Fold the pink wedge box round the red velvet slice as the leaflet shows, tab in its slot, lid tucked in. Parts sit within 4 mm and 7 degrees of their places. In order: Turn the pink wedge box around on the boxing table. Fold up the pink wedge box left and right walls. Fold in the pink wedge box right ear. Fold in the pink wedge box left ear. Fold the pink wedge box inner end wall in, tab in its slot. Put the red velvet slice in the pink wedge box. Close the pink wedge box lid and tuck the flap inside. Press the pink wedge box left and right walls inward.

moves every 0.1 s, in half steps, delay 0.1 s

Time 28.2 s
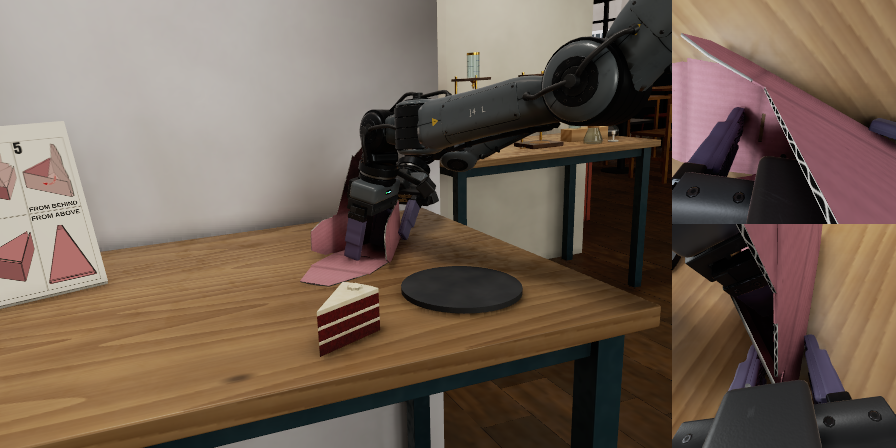C515 R517575510462570440415500553042e606509497 L505577493480597512554500584080e572508417

L497424497
L490418495
L491420497
L493424498
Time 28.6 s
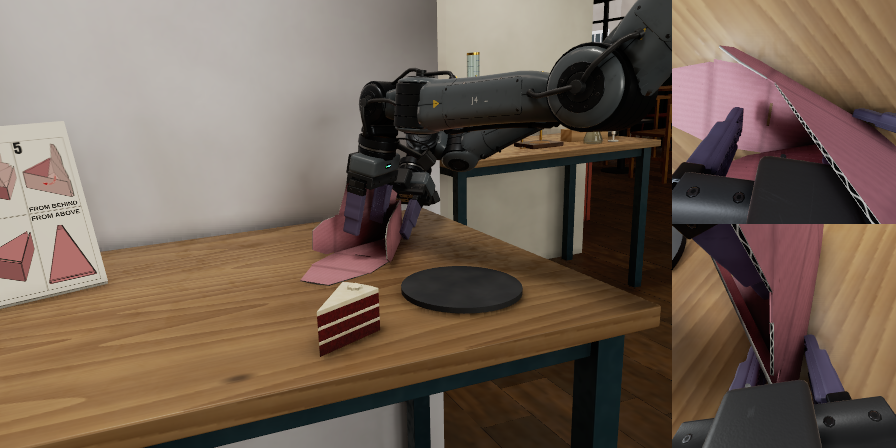C515 R518575511462570440416500554042e606509497 L505564492480597511554501584082e572509415

L497454497
L499486498
hold
hold
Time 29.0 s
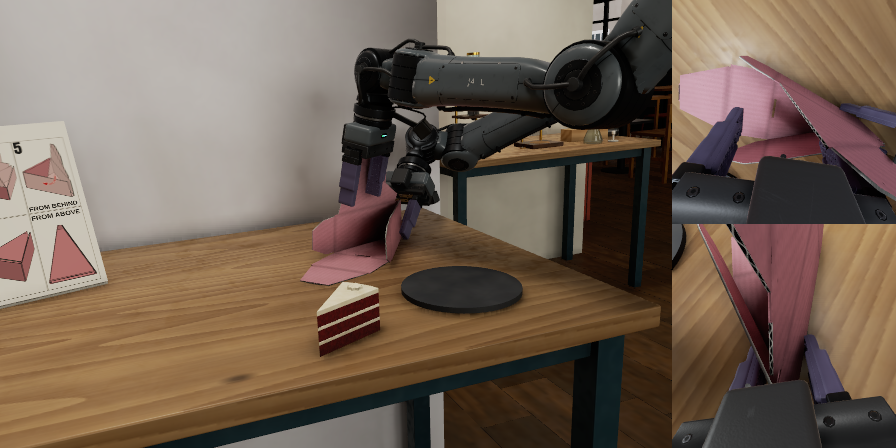C515 R518575511462570440415500553042e606508497 L504553491480597511554501584082e571508415

hold
L468506492503516501460
L435510481506530504460
L420510476508536506460
L423512477508536504500
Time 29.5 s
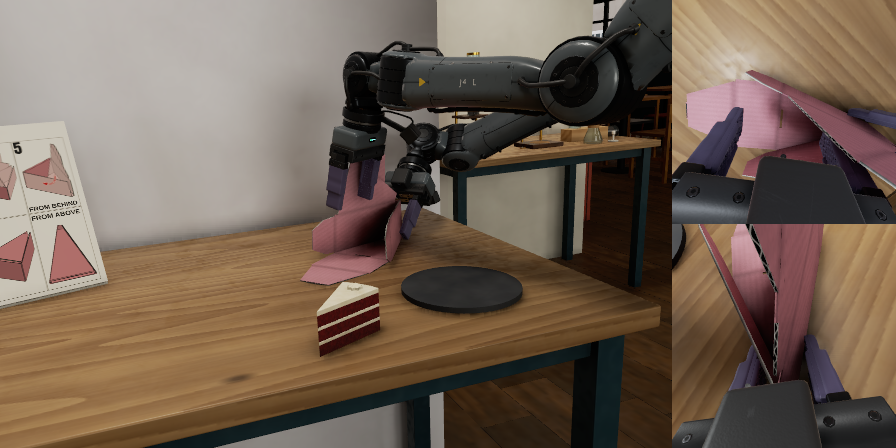C515 R518575511462570440416500554042e606509497 L497554490481597515563500578082e569506415

L424512479508536504500
L426512480508536506460
R502502499499500498505 L437520483506534506461
L448530488506530504500
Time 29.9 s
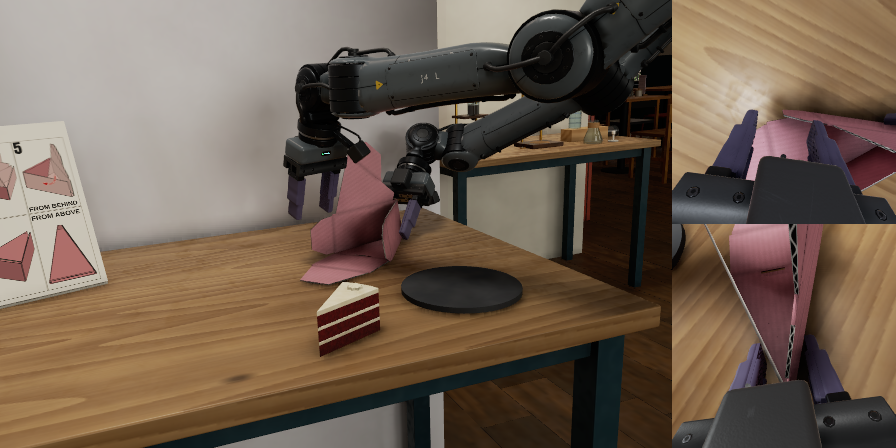C515 R518575511462570440416500554042e606509497 L480557485483595526582499557047e558498414

L477542499503522503500
L509552508499514503500
R503502501502500499500 L529546505498504501500
L532522494502492499500
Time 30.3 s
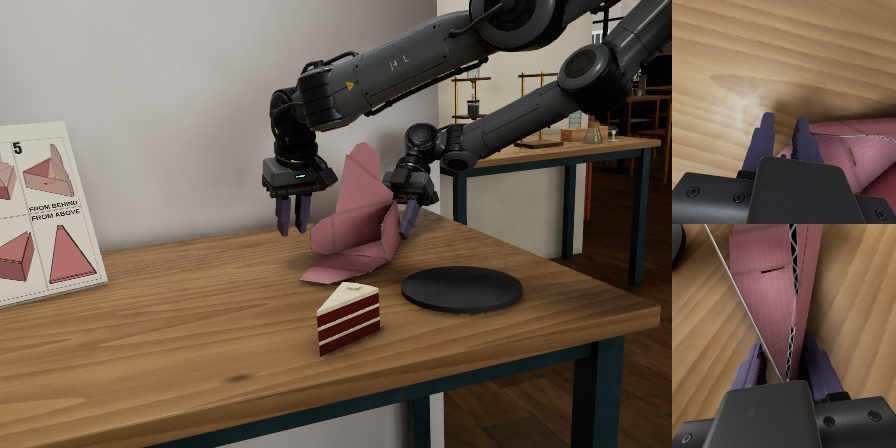C515 R518575511462570440416500554042e606508497 L474565485486594531591500541022e549484416

L537512479505484496500e546598455
L549510475508478493500e555594457
L560512484510472492500
L568514496512468492500
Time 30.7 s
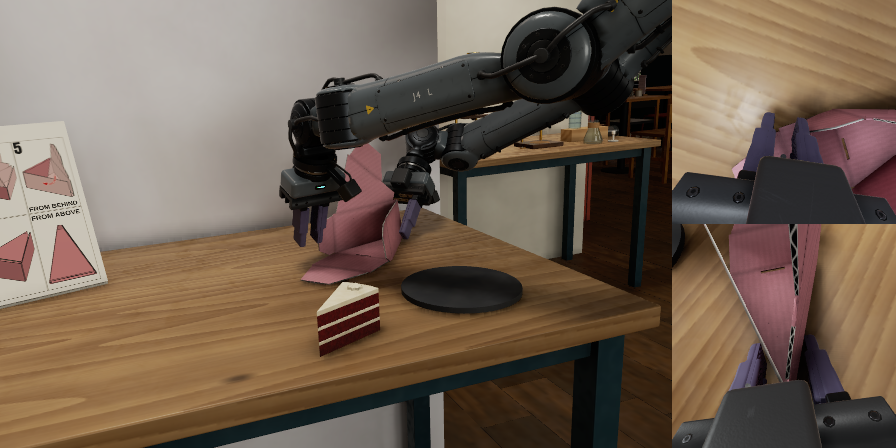C515 R518575511462571441416500554042e607509497 L481568481484593533586497551021e558502408

L568514513510472492500
L557512527506480494500
L547508539505486496500
L538504546505490496500
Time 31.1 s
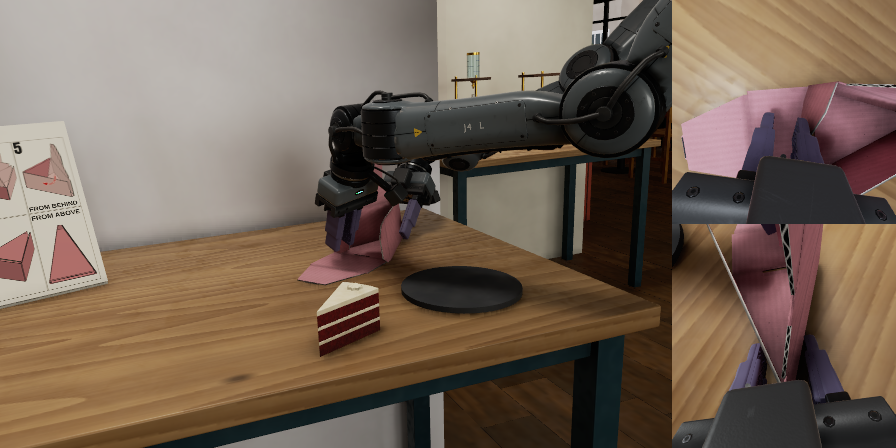C515 R518575511461571441416500554041e607509496 L495570483482592536574489566022e573514406

L509502508503490497500
L475502456503488497500
L471502425503480495500
L493500427501472491500
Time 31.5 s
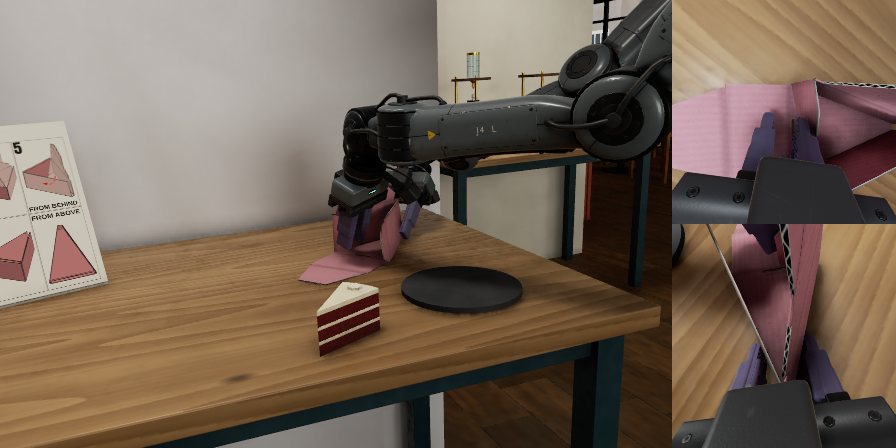C515 R518575511462571441416500554041e606509497 L497571484481591537568485572022e575516406

L518498439501468489500
L530498450501466489500
L535498453498466488500
L536498455498466488500
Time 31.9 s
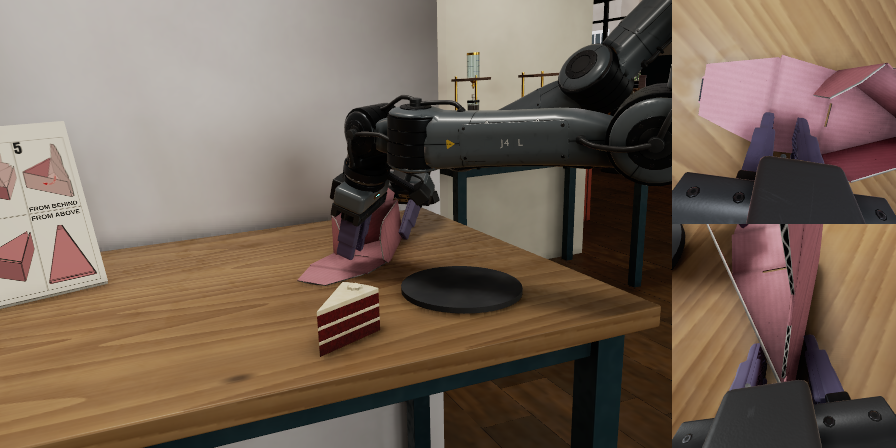C515 R518575511462571440416500554041e606509497 L498570470479592533548480585022e584522400

L537498458498466488500
L538498462500466487500
L538498481501470491500
L537500505503474495500
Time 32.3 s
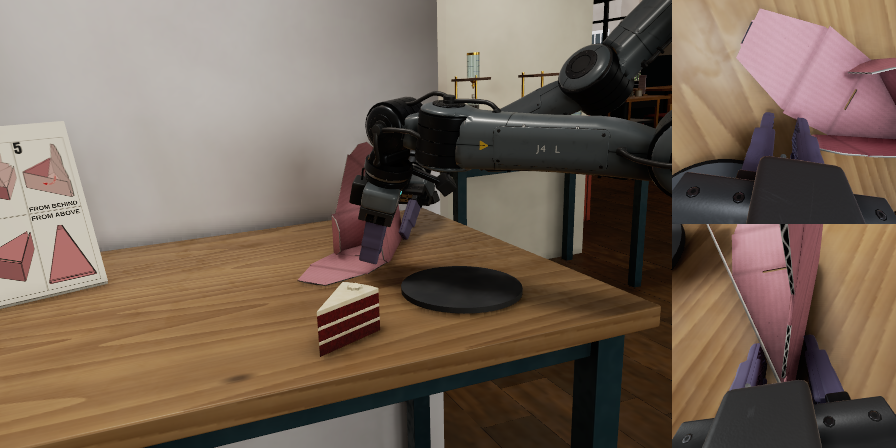C515 R518575511462571440416500554041e606509497 L506570460480594527522477595022e593526396

L518500517
L491498524500502500500
L471498528496516501500
L463498535495526504500
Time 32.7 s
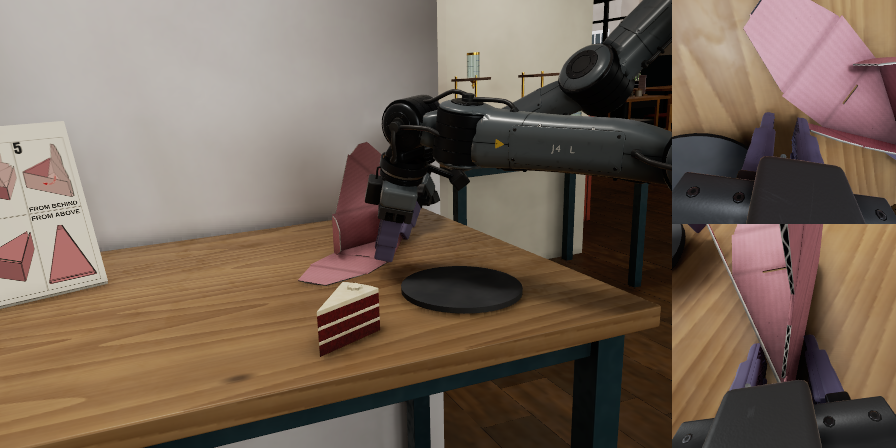C515 R518575511462571440416500554041e606509497 L510570463479594526511476596021e594527395

L464498545495532504500
L470498556493536504500
L485494564495530504500
R496504495500502500505 L502490565497520503500
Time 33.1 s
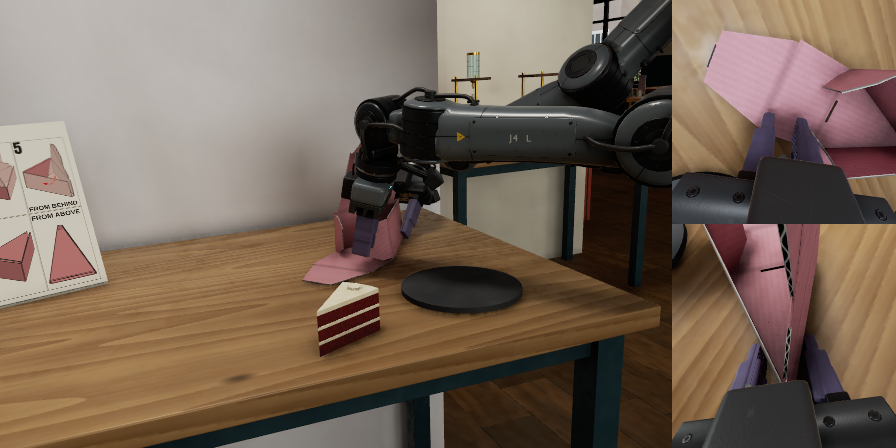C515 R519575511463571440415500553041e606509497 L502570472482595525532482593021e583521402

L519492559499514503500
L528496552499512503500
L506498513499512503500
L474500460498512501500
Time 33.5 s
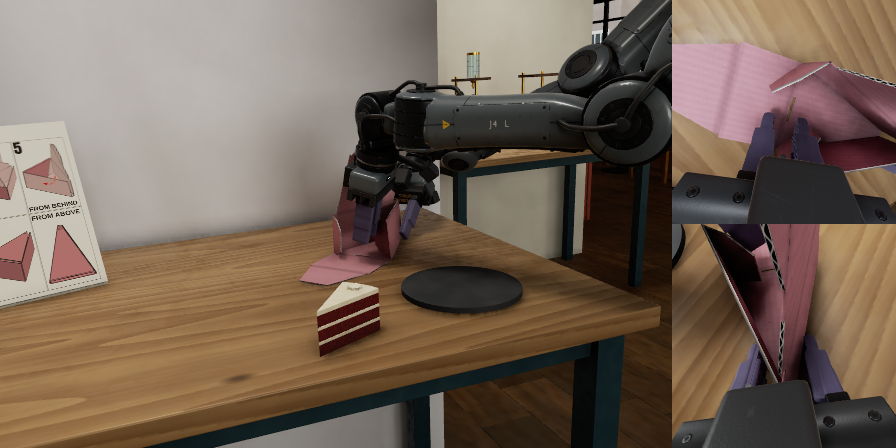C515 R518576511462571440416500554041e606509497 L505568484483595525544485589022e579517408

L450492430494512502500
L438476432489510506500
L432460442486508509500
L430452447482506510500
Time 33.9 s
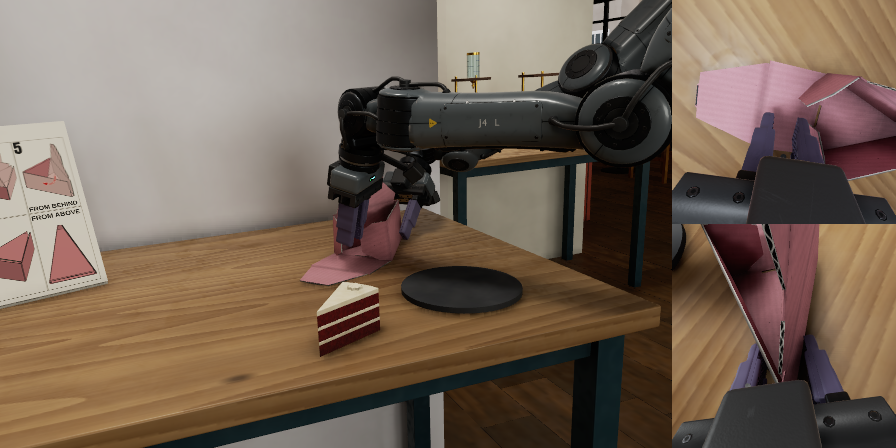C515 R518576511462570440416500554041e606509497 L498567475483596523551488585022e575516404

L450464464486504509500
L480484485
hold
hold
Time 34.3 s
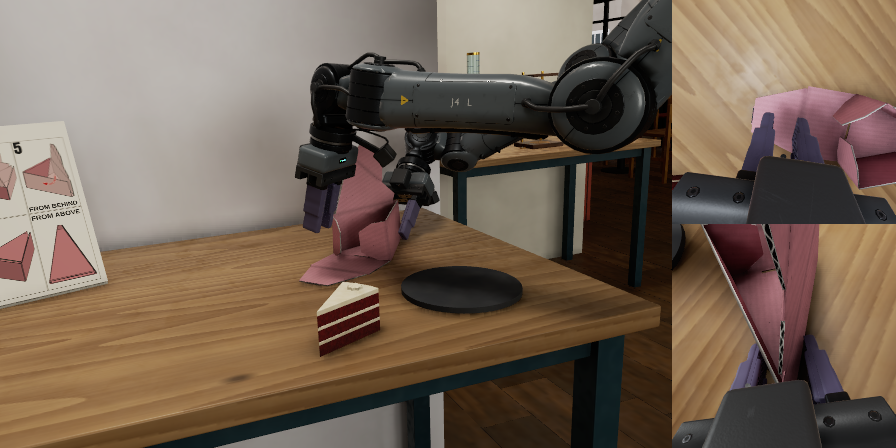C515 R518576511462570440416500554041e606509497 L485558466478597514555500584022e568513402

hold
hold
L481516468500500500540
L460530435498500501540
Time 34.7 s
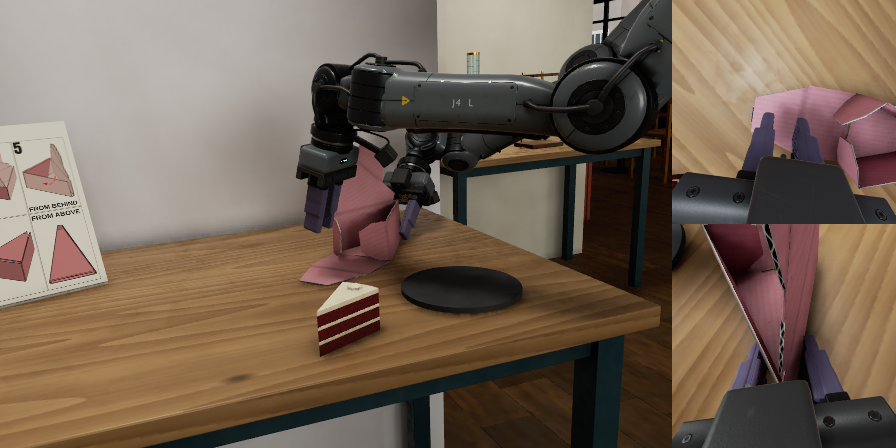C515 R518576511462570440416500554041e606509497 L485559465478596514555500584022e568513402

L453534421496500501540
L455532428498498501540
L467546444498498501540
L477556461
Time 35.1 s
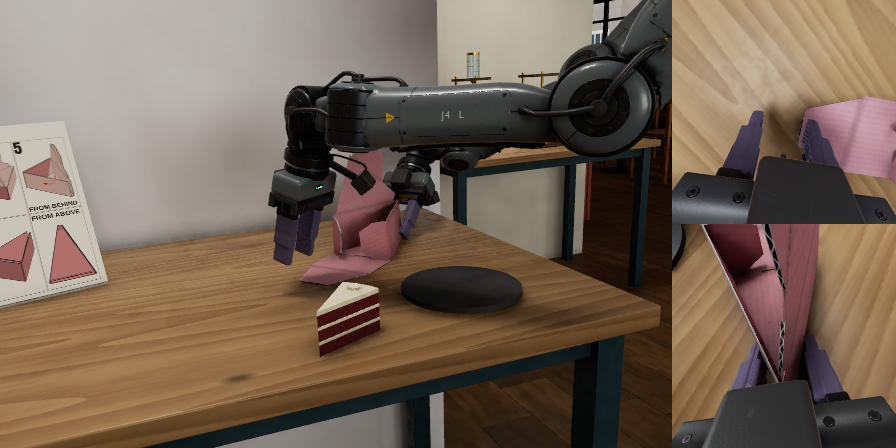C515 R518576511462570440416500554041e606509497 L475566449477597512554502584050e564513396

L489556480
L498546494
L503526501
L503508503
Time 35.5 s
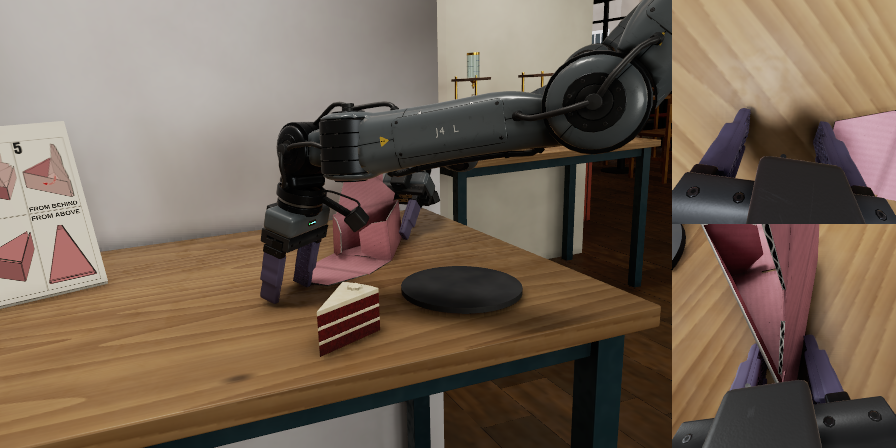C515 R518576511462570440416500554041e606509497 L473577446477597512554502584068e562512393

L508504510
L512504517
L512504517
L508502512
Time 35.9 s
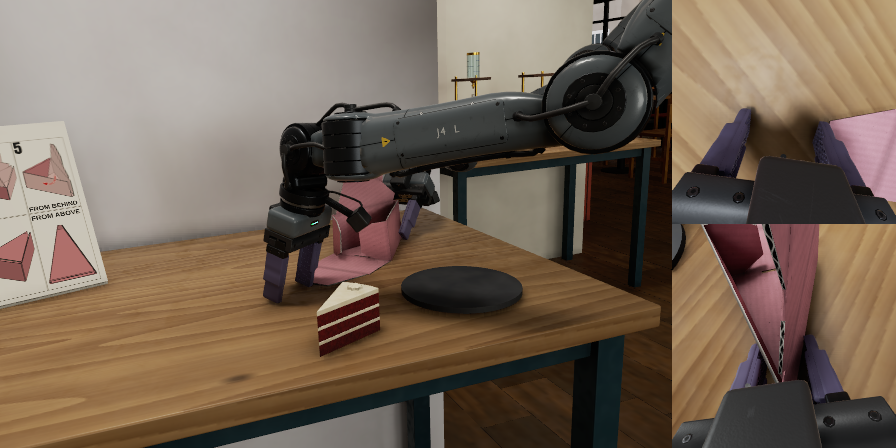C515 R518576510462570440416500554041e606509497 L474577447477597512554503584067e562512394

L508494510507504496500
L506486513516506491500
L504478511523506486500
L504478513526508483500
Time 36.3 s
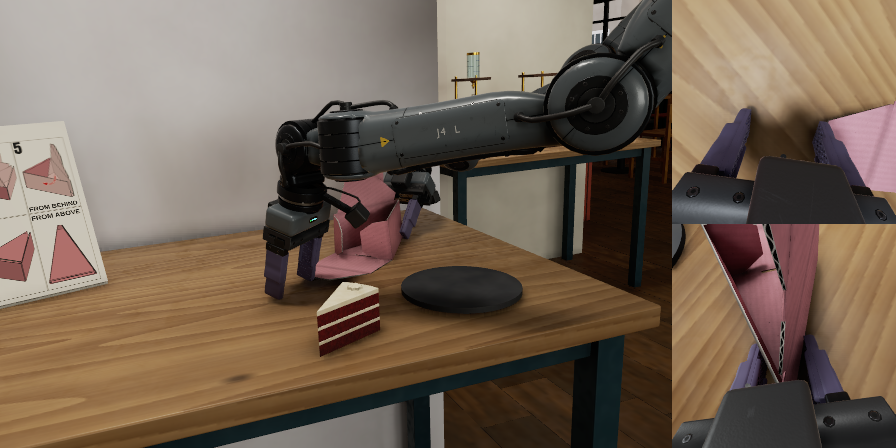C515 R518576511462571440416500554041e606509497 L474575448482596519556494583067e563512395

L508482516528510482500
L510482518528510482500
L514482523528508482500e477474514
L515476527526508483500e479474513
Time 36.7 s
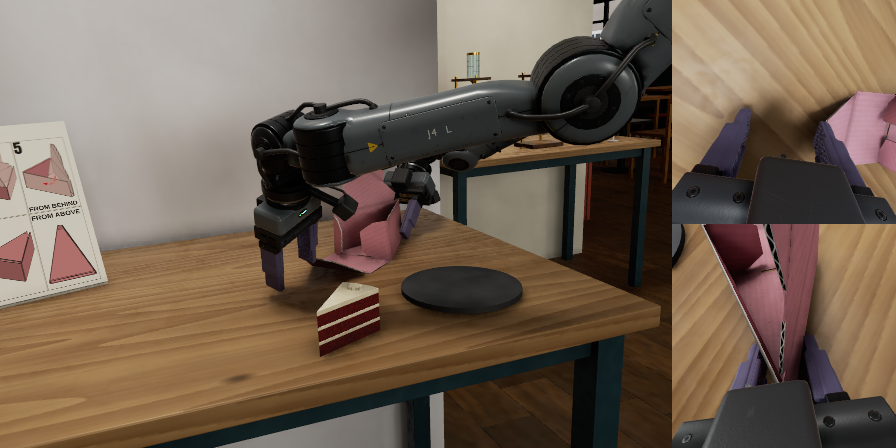C515 R518576511462571440416500554041e606509497 L475571451496592539558471576068e560508400

L523466524520508491500e502492520
L527460518515504499500e528512527
L532462513508500506500
L530470513504500513500
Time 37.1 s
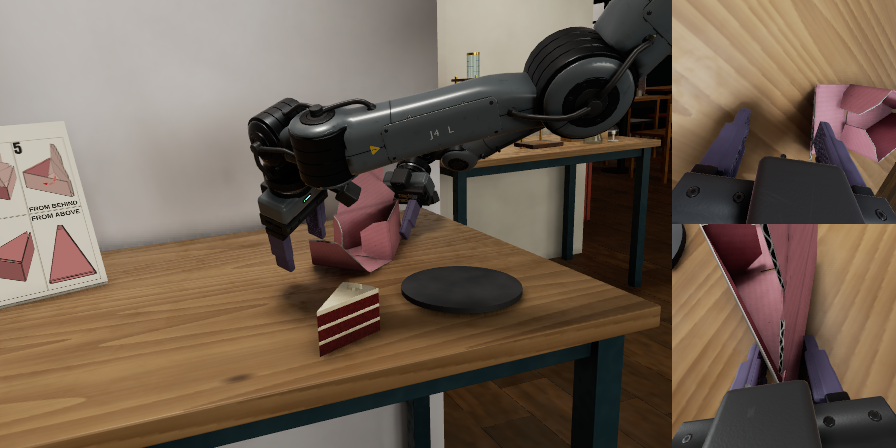C515 R518576511462570440415500553041e606508497 L480563456501586551560458569069e561507404

L519516513499498517500
L509560514498494520500
L511564526499494522500
L519544544501494523500
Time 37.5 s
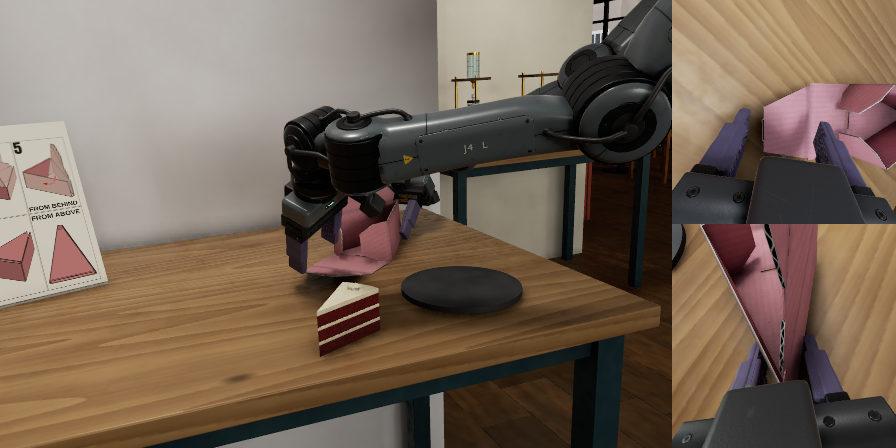C515 R518576511462570440416500554041e606508497 L484569459488585551563466570069e571514404

R500496500 L525524555501494523500
R500492500 L531512555499496517500
R497490491 L543512561496500501500
R492490482 L555516566491502486500
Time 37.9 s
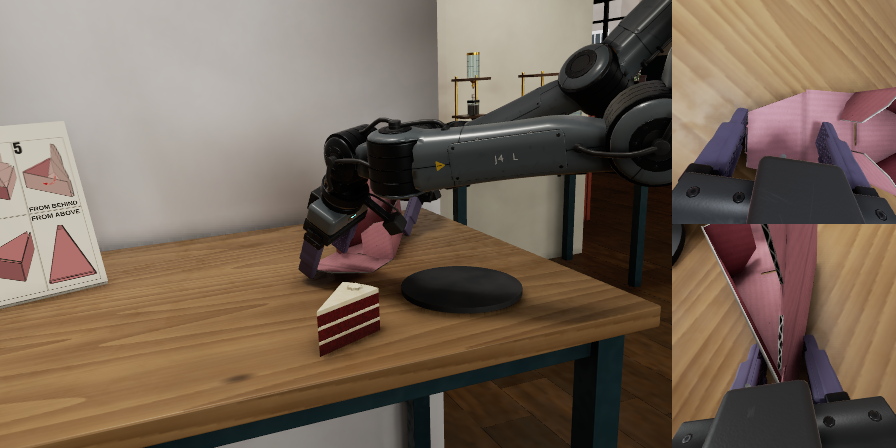C515 R519574514462572441416500554041e606509497 L487572468473583548563478574075e580521399

L560516567492506477500
R488504464497498503505 L563518563496508476500
R506504498500500500505 L501504496503500503500
L508504499500500500496
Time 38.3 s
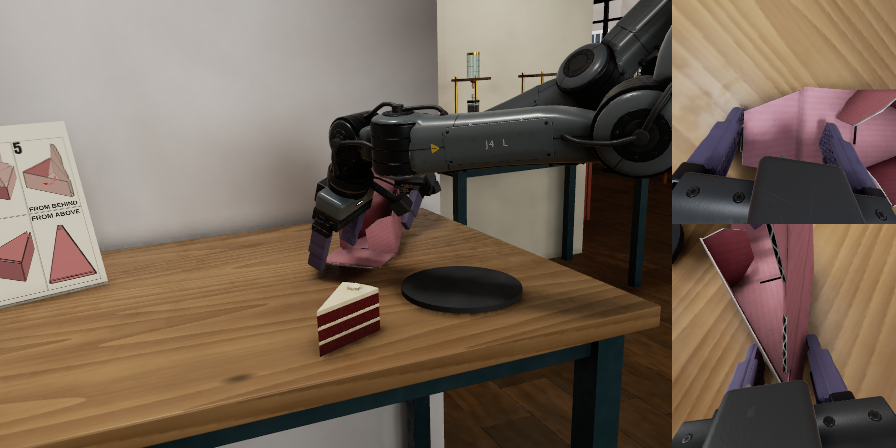C515 R519572517462572442416500555046e606508497 L490571473476589539559482579079e579519402

hold
hold
hold
hold
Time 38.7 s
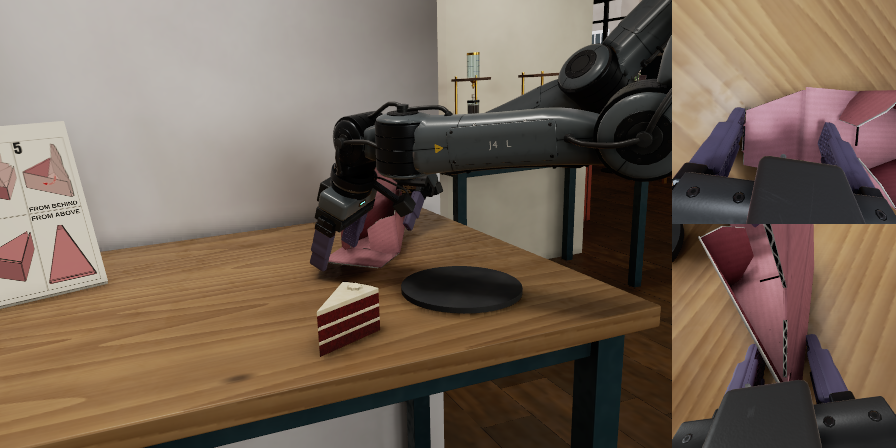C515 R520573516462572442417500555046e607509497 L491572472475589538558482579079e579520401

L501502496503502497511
L495502491
R498504501 L490500489
R499508503 L494500496497500499500
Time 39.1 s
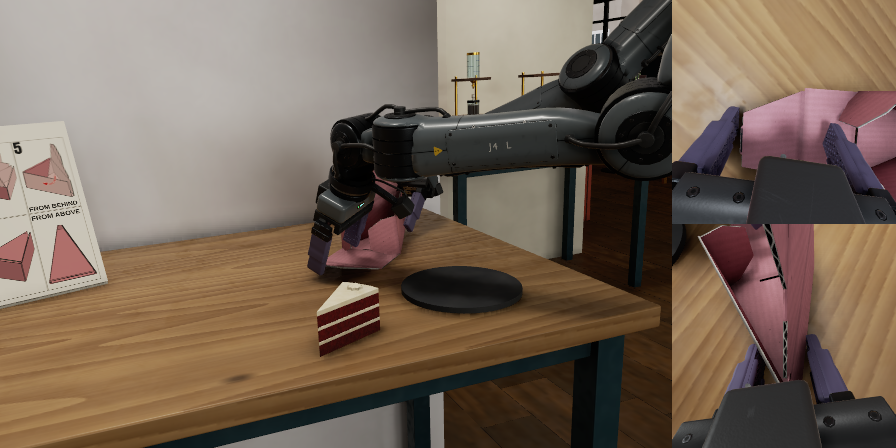C515 R520573515462572442416500555046e606509496 L491572471477589540559480579090e579520401

R501512504 L500506500489498499500
R503512501 L501514502481496500500
R500508500 L498518501477496501500
L498516501479496501500
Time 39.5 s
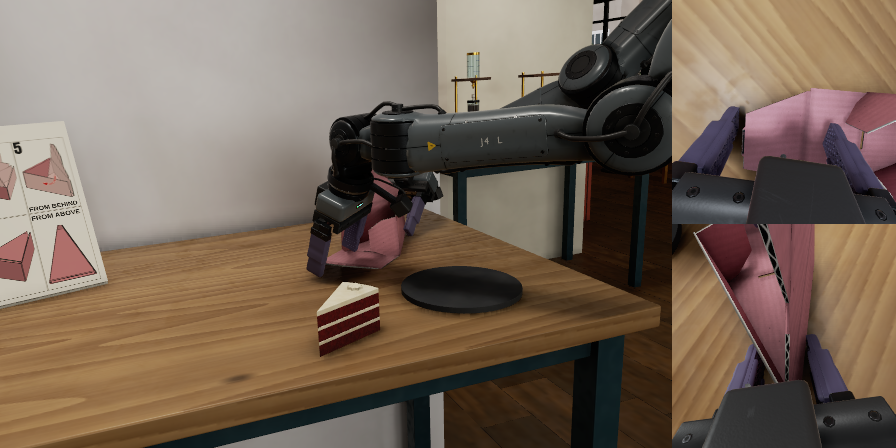C515 R520575516462572442416500555046e607509498 L490574471476592530557488581090e576518401

L501518502483496499500
L503518501487496500500
L502514499492496501500
L501508497
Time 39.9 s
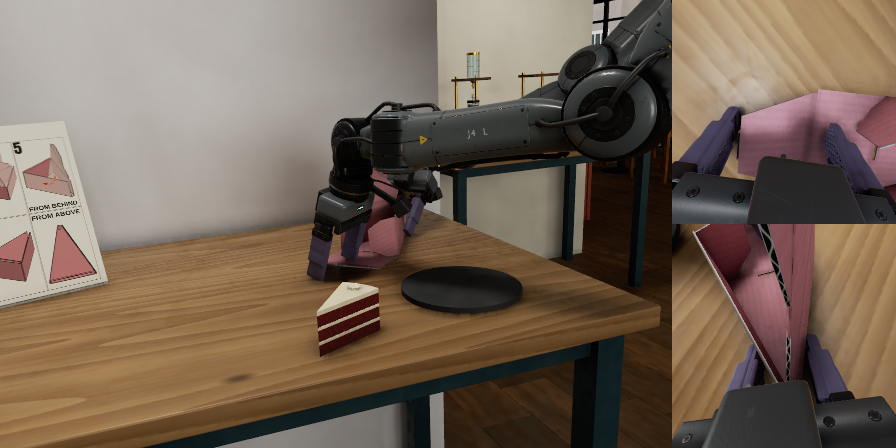C515 R520576516462572442416500555046e607509498 L490577471475595518555498584090e571515402

hold
hold
L502502493508500497479
L504496486515500495500
L504492480517500494500
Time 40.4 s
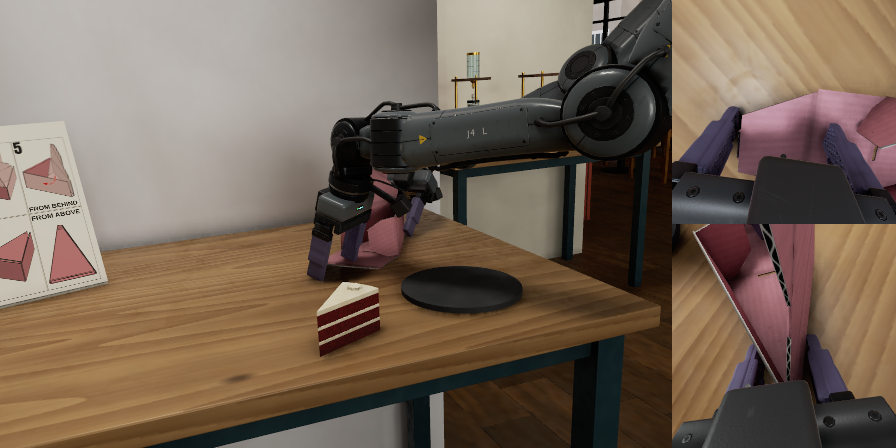C515 R520576516462572442416500555046e607509498 L490577471476595519555498584090e572516401

L504490482519500494500
L504488494525506494500
L506492504527510493500
L505494509522508497500
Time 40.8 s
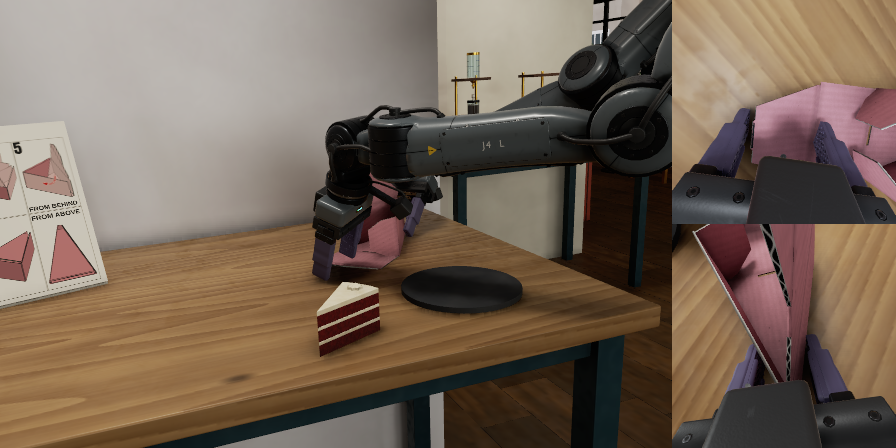C515 R520576515462572442416500555046e607509498 L491575468481592535556481581069e577519401

L505496509517506501500
L506498506
L504496507
L506488511502500499500
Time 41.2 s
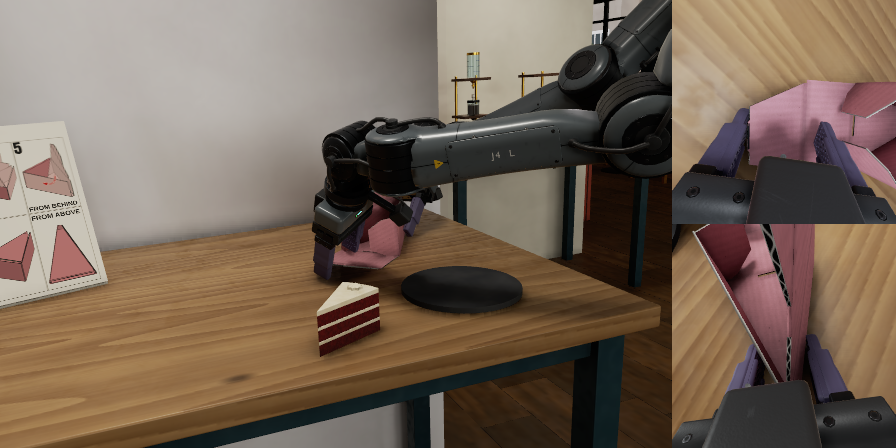C515 R520576516462572442416500555046e607509499 L492574469484587547559470575070e580519404

L506480513
L509478514
L509476516
L509474520502500506500
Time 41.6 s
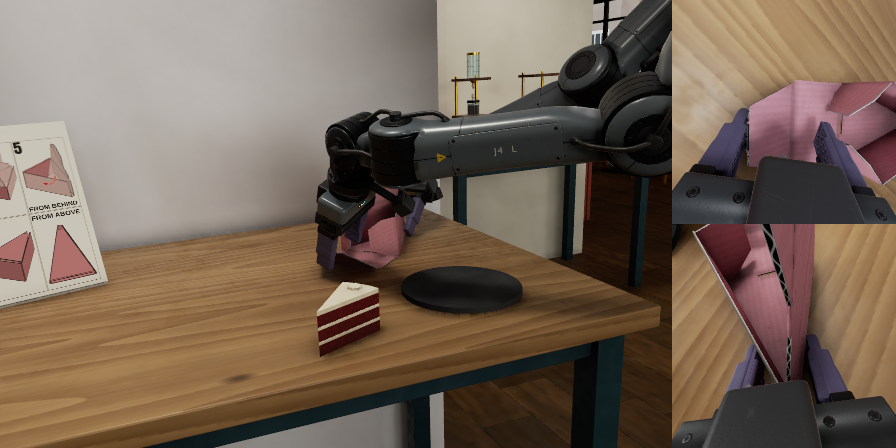C515 R520576516462572442416500555046e607509498 L493570472484586548559469575070e581519406

L510478524506500511500
L511502526506498513500
L509526528502498512500
L511538522497498503500
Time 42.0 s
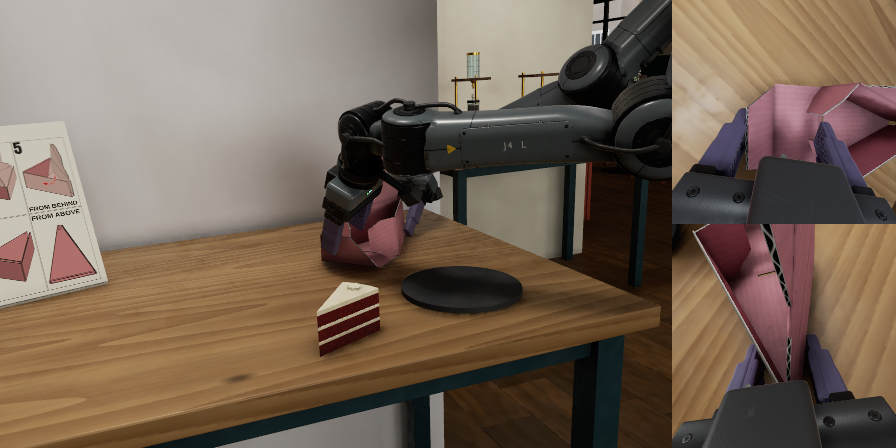C515 R520576516462572442416500555046e607509498 L495566477478584550560471574070e585520405

L521550518493500492500
L525548519
hold
hold
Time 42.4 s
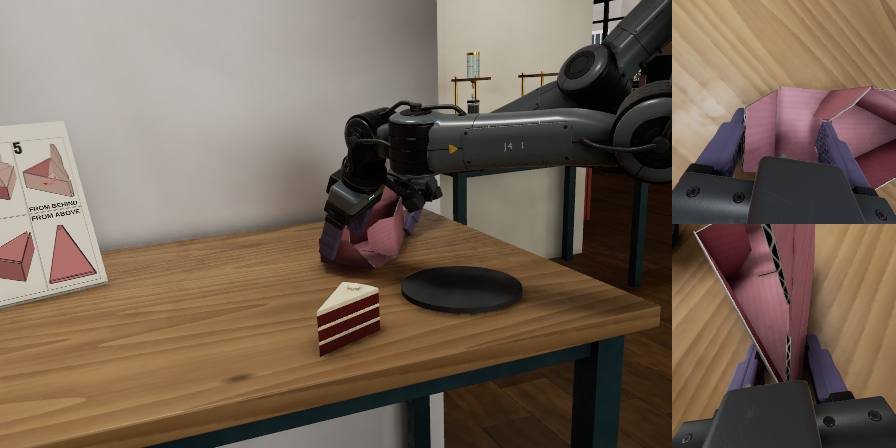C515 R520575516462572442417500555046e607509499 L494568477473585546559476577073e584521403

hold
L528540522504506488506
Le484492501
L529540524e472492490
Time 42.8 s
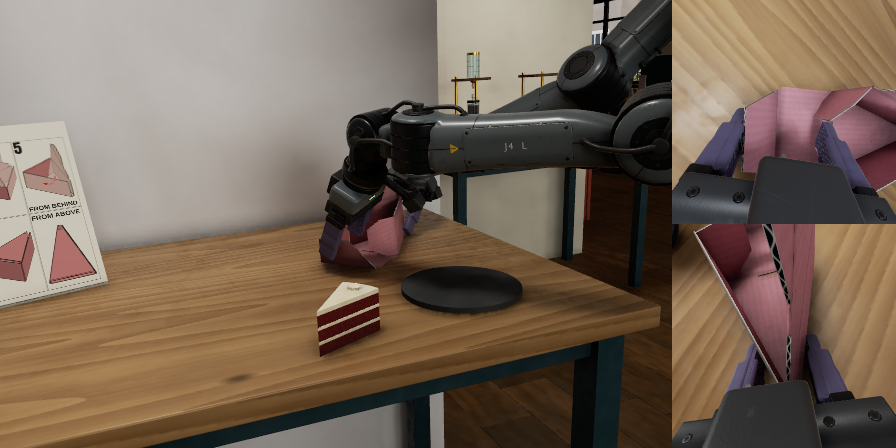C515 R520575517462572442416500555046e607509499 L494569477472585545558478578073e584521402

L528540522e469490489
L524530515504508488490e470490491
L511510501e475490500
L504500494506508487479
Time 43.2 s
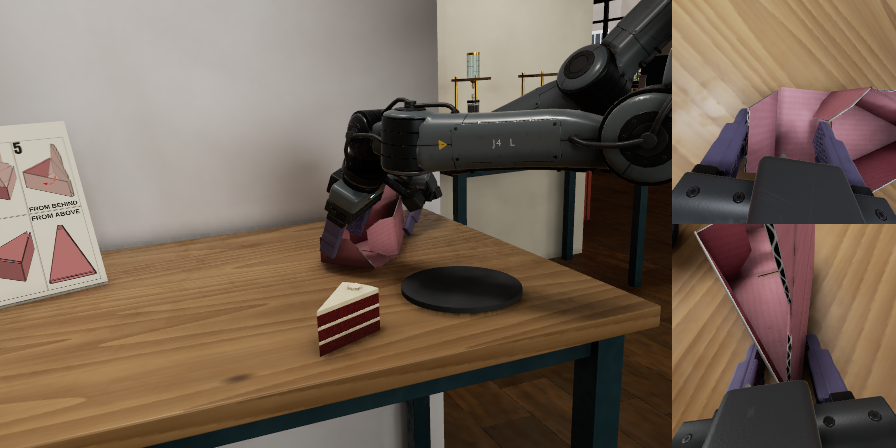C515 R520575517462572442416500555046e607509499 L494568478473585545559477578066e579521397

L506496500513510487500
R502502493 L513496508515510487500
L515500512513508489500
L514504510512506492500
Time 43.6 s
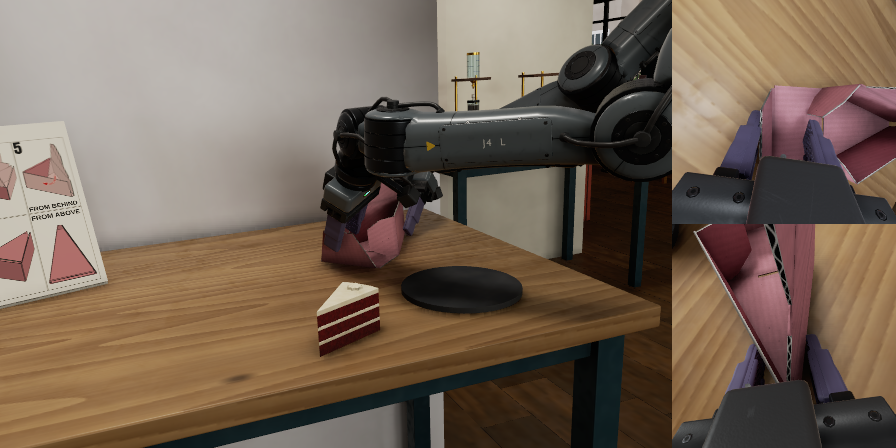C515 R520575516462572442417500555046e607509499 L495566478481583552561469573045e577519400

L508504506509504495500
L504510507
L499520504496500501500
L496528499491496505500
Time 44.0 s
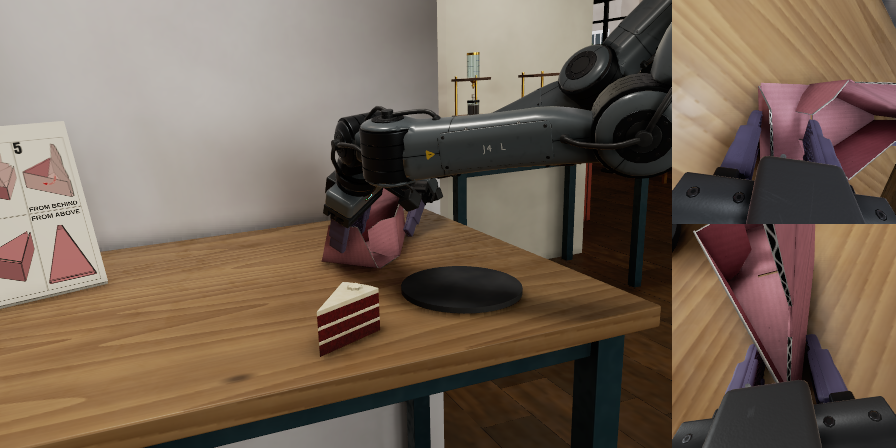C515 R520575516462572442416500555046e607509498 L497567479486581557562462569045e577519401

L494532496487492506500
L496528493487492506500
L499516496493496504500
hold
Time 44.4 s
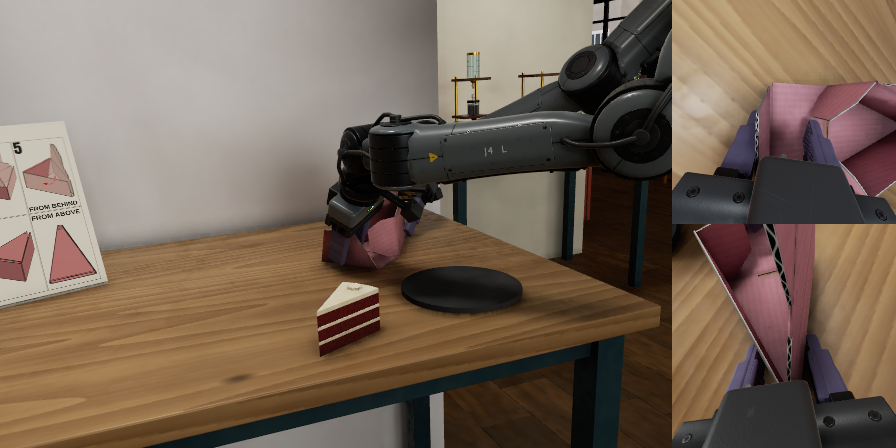C515 R520576516462572442416500555046e607509498 L496573479480584550560471574045e577519399

hold
hold
hold
R500496500 L500500500500500500524
R500490500
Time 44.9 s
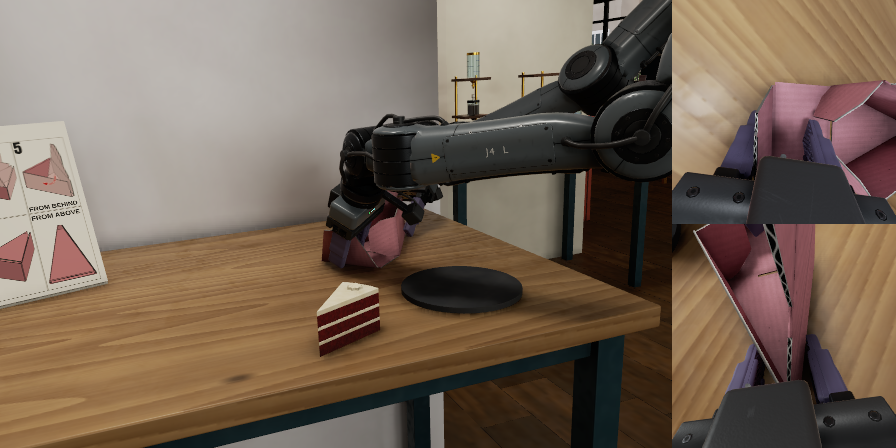C515 R520575516462572442416500555046e607509498 L496574479479585549560472575045e577520398

R500488500 L499500504497500503500
R500490500 L501500508493500504500
R500494500 L506500513494500502500
L513502515495500497500
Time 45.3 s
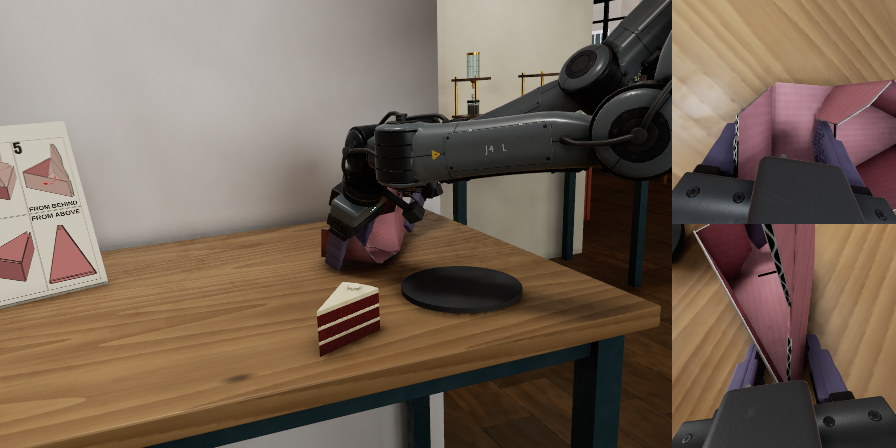C515 R520573516462572442416500555046e607509497 L496574480477586546560475576069e577519398

L524504522495500491500
L525502523494500487500
L520502521495502491500
L513500513497502497500
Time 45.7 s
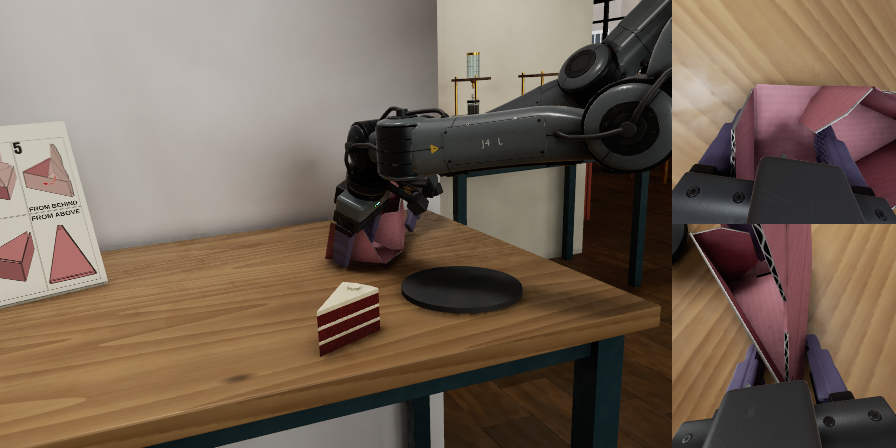C515 R521573516463572442416500554045e606508497 L499574483482589542558475577070e576518402

R494504496 L509494508496502499500
R496508493 L507488508494500502500
R494508494 L506482513491498505500
R496510493 L509482514487496506500
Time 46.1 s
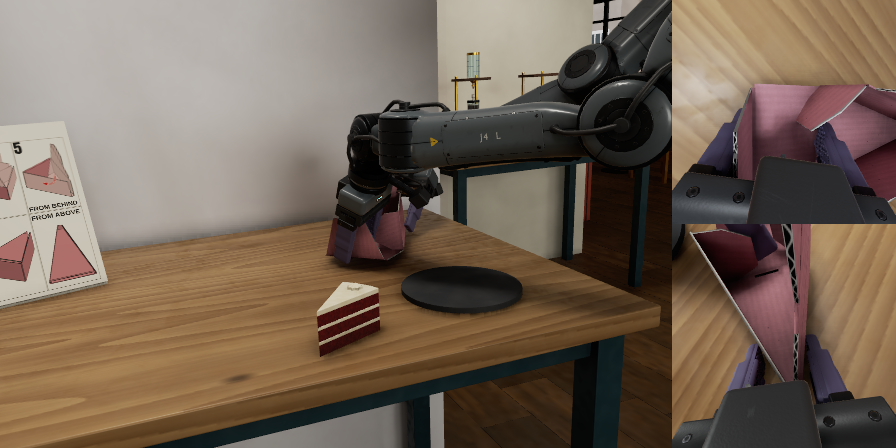C515 R521574517463572442416500554045e607509498 L500573484480590538557479579071e576517402

R495510491500502500500 L513480519488494508500
R494508489502502499500 L514478523486494509500
R494510487504502499500 L516472530489496506497
R493510485503502497500 L520466535495498504500
